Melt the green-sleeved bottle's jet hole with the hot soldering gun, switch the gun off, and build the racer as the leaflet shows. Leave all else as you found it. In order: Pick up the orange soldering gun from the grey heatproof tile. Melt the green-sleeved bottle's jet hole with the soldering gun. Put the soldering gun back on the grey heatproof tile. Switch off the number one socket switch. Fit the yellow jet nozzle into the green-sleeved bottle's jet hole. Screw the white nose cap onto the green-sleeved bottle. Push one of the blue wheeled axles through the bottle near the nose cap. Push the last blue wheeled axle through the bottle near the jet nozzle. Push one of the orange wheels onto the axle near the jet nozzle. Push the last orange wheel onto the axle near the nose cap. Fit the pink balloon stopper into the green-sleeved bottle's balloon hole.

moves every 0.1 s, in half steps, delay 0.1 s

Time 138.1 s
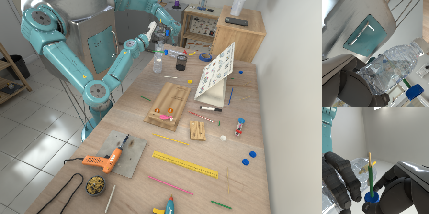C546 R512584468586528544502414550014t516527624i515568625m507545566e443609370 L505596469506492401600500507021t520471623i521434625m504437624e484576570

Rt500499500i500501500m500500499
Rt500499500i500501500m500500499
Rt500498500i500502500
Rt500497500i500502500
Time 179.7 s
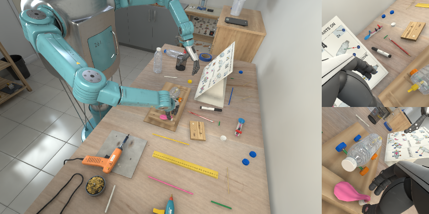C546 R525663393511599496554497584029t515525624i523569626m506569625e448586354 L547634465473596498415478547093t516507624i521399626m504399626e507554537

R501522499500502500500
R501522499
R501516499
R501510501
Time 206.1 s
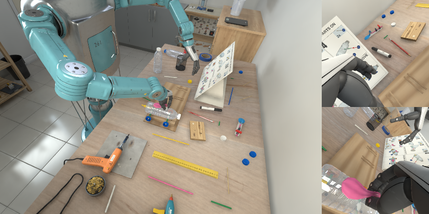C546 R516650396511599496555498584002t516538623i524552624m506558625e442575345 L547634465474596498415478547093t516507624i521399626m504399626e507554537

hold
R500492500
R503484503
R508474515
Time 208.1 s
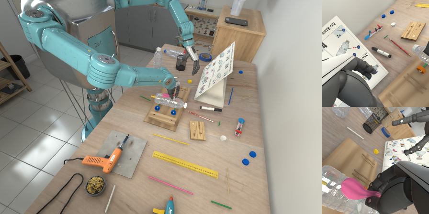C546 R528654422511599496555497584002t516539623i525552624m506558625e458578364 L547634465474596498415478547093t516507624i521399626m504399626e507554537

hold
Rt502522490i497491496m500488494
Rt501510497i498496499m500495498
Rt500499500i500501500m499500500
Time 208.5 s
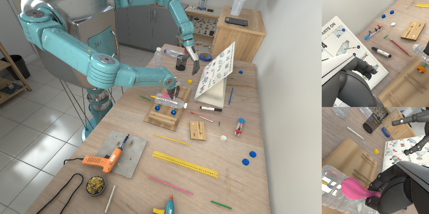C546 R528654422511599495555497584002t516538623i524552624m506558625e458578364 L547634465473596498415478547093t516507624i521399626m504399626e507554537

Rm500501500
Rt500498500i500501500m500501500
Rt500498500i500502500m500502500
Rt500496500i500505500m500504500
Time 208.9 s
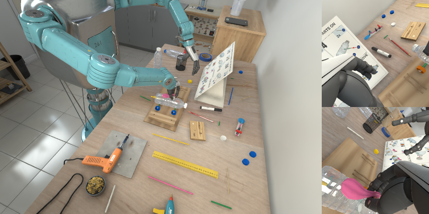C546 R528654422511599496555497584006t516536624i525555625m506560625e458578364 L547634465473596498415478547093t516507624i521399626m504399626e507554537

Rt500489500i501512500m500511500
Ri500515501m501512500
Ri499510501m501506500
Rm501500500
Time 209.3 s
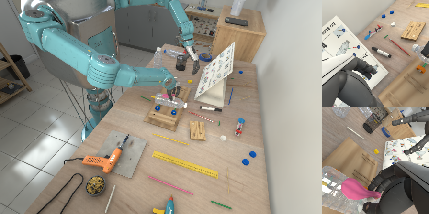C546 R528654422511599496555497584028t515526624i525567625m506571625e458578364 L547634465473596498415478547093t516507624i521399626m504399626e507554537

hold
Rt500499501
hold
hold
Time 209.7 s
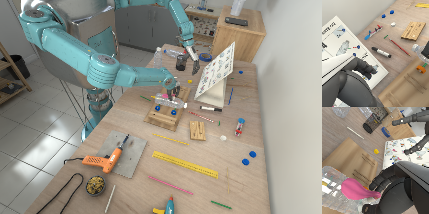C546 R528654422511599496555497584030t515524624i524569625m507570625e458578364 L547634465473596498415478547093t516507624i521399626m504399626e507554537

hold
R500498500
R500490500
R500478500
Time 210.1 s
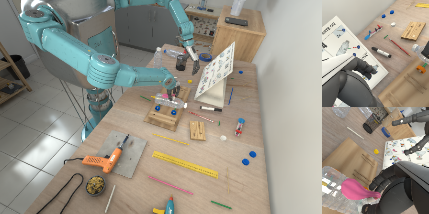C546 R528654422511599496555497584030t515524625i524569625m507570625e458578364 L547634465473596498415478547093t516507624i521399626m504399626e507554537

R499458499
R497440494e496456483
R488434478503500503500
R479438461505500507500
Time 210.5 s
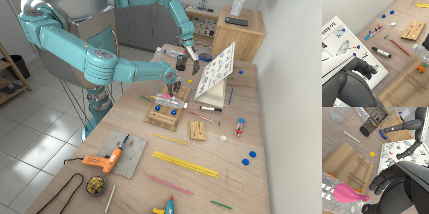C546 R527644421511599496555497584030t515524625i524569625m507570625e457572362 L547634465473596498415478547093t516507624i521399626m504399626e507554537

R469452439505500510500
R461464424506500511500
R455470416508500512500e444494440
R454472414508500512500e444494446
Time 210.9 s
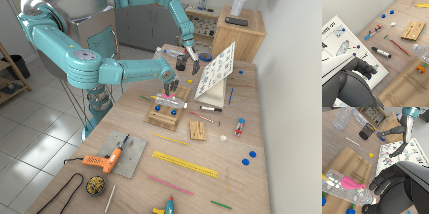C546 R520634407505600500555497583030t515524625i524569625m507570625e450568351 L547634465473596498415478547093t516507624i521399626m504399626e507554537

R455472413509500514500e446494453
R457472414509498514500
R457472417508498512500
R459476421508500512500
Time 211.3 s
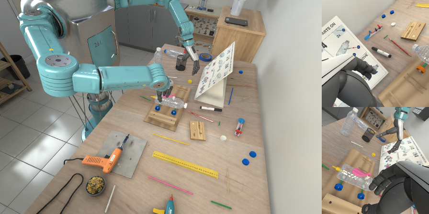C546 R510628389496600506555497584030t515524625i524569625m507570625e438567340 L547634465473596498415478547093t516507624i521399626m504399626e507554537

R468482438505500510500
R478488458505500507500
R489494479
hold
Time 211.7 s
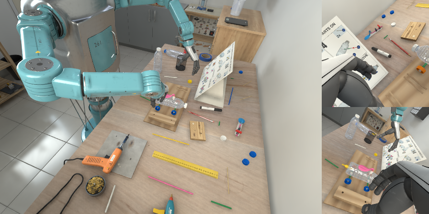C546 R504624378490599510555497583030t515524625i524569625m507570625e430567335 L547634465473596498415478547093t516507624i521399626m504399626e507554537

hold
R500500500
hold
hold
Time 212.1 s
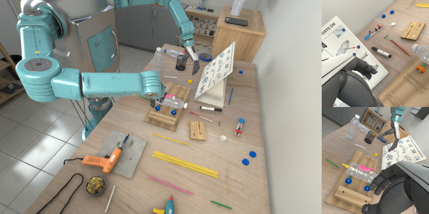C546 R504624377490599510555497583030t515524625i524569625m507570625e429567335 L547634465473596498415478547093t516507624i521399626m504399626e507554537

hold
hold
hold
hold
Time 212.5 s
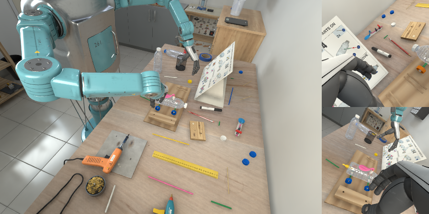C546 R504624377490599510555497583030t515524625i524569625m507570625e429567335 L547634465473596498415478547093t516507624i521399626m504399626e507554537

hold
hold
hold
hold
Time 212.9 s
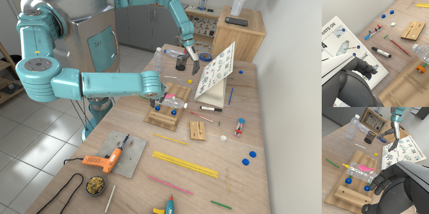C546 R504624377490599510555497583030t515524625i524569625m507570625e429567335 L547634465473596498415478547093t516507624i521399626m504399626e507554537

hold
hold
hold
hold
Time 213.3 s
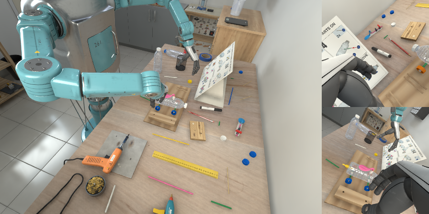C546 R504624377490599510555497583030t515524625i524569625m507570625e429567335 L547634465473596498415478547093t516507624i521399626m504399626e507554537

done
